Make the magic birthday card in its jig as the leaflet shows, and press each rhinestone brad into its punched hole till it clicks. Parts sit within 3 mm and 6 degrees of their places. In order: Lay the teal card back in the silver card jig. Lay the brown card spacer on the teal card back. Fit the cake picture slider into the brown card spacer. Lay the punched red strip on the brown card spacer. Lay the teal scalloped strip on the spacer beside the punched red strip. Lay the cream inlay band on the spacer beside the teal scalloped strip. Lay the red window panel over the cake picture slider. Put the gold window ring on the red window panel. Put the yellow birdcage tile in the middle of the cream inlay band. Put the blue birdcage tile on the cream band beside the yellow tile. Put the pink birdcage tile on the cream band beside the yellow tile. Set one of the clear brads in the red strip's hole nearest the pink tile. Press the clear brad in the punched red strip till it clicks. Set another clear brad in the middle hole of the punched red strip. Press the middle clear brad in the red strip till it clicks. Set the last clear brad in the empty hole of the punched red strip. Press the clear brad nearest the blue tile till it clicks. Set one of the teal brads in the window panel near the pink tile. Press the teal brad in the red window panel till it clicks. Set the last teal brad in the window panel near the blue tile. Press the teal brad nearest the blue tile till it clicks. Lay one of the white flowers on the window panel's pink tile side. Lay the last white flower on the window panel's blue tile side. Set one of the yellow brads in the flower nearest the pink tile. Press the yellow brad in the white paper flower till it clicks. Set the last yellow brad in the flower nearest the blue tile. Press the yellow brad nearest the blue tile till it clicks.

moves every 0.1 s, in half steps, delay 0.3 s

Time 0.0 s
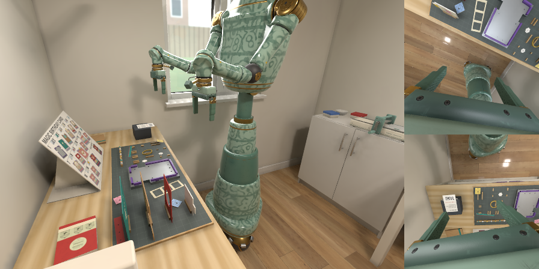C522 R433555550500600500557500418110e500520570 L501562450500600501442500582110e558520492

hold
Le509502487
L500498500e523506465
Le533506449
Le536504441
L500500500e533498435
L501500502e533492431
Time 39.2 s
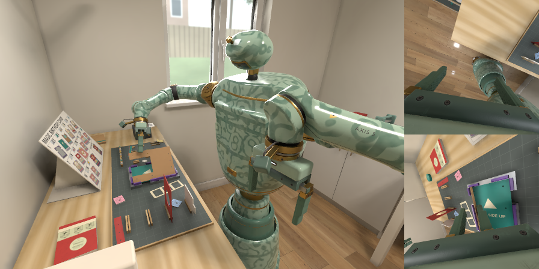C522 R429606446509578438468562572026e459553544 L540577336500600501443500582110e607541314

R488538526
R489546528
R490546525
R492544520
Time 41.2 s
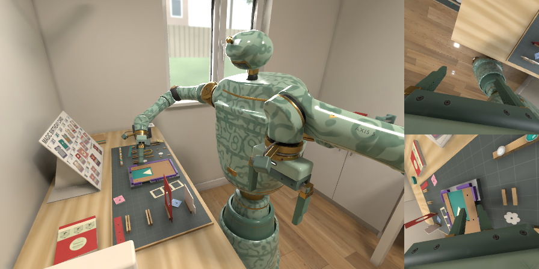C522 R424627459509578438468562572026e461555545 L540577336500600501443500582110e607541314

R506484495502496504500
R513472489503490507500
R527470474508480512500
R540476458511474517500
R548482452511470519500
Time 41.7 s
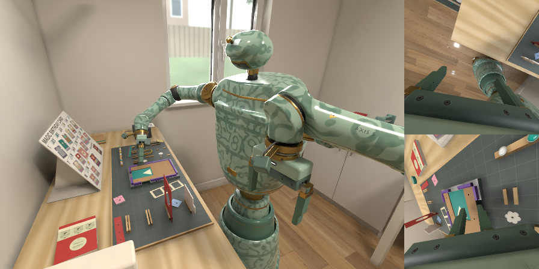C522 R424626458509578438466561572026e461554545 L540577336500600501443500582110e607541314

R548482452511470519500
R548482452511470517500
R548482452511468517500
R548484452511468517500
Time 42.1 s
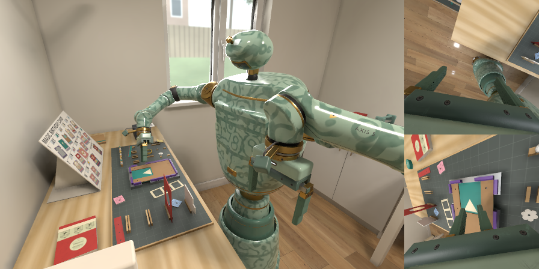C522 R431621451510583445448551568026e459556543 L540577336500600501443500582110e607541314

R548484452511470519500
R548482452513470518500e463520442
R548482452512470516500e461514437
R548482452511470517500
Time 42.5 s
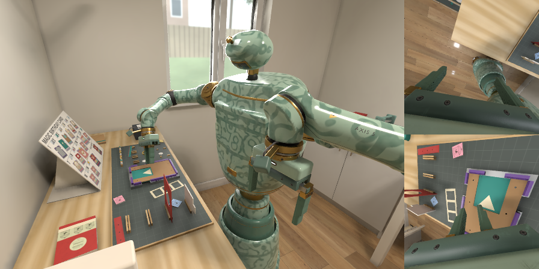C522 R441617441510588454428538558026e454561537 L540577336500600501443500582110e607541314

R550484451510468515500
R550488451511468514500
R550492451512466512500
R550496451513466509500
